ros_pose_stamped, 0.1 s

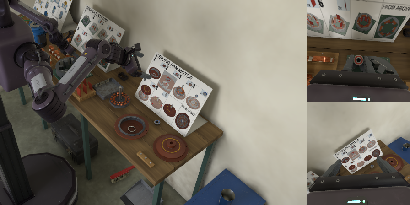R 464 -461 426, 81 -9 -57, -34 -88 -33, 110. L 507 225 84, 58 0 -82, -1 -100 0, 31. Base. Camera -346 -1308 1266, 54 51 -67, 74 -67 9
right_pose: {position: {x: 0.4643, y: -0.4610, z: 0.4262}, orientation: {x: -0.855, y: 0.234, z: -0.456, w: 0.070}}
right_gripper: {position: 0.1100}
left_pose: {position: {x: 0.5069, y: 0.2251, z: 0.0841}, orientation: {x: -0.953, y: 0.004, z: -0.302, w: 0.000}}
left_gripper: {position: 0.0308}
base: {forward: 0.0000, left: 0.0000, turn_left: 0.000}

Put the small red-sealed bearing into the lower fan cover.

left_pose: {position: {x: 0.5062, y: 0.2242, z: 0.1091}, orientation: {x: -0.953, y: 0.004, z: -0.303, w: -0.001}}
left_gripper: {position: 0.0194}
base: {forward: 0.0001, left: -0.0002, turn_left: 0.000}
